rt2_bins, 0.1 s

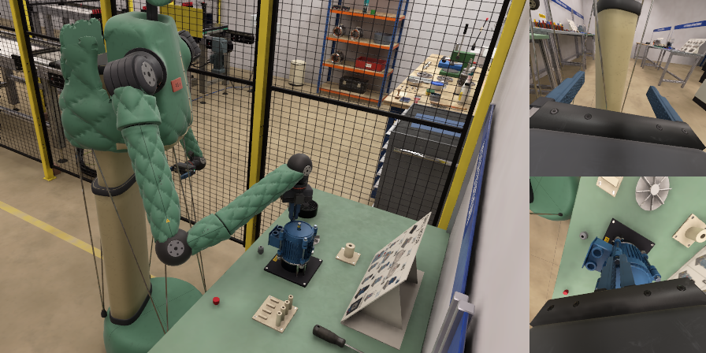R 629 -154 190, 0 0 -100, 93 37 0, 9. L -27 354 -4, -38 -92 4, -92 37 -11, 110. Base. Camera 656 -1449 1036, -10 88 -47, 99 15 7

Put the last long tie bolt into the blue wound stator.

0 128 128 128 127 128 131 200 128 128 128 128 128 128 0 128 128 128
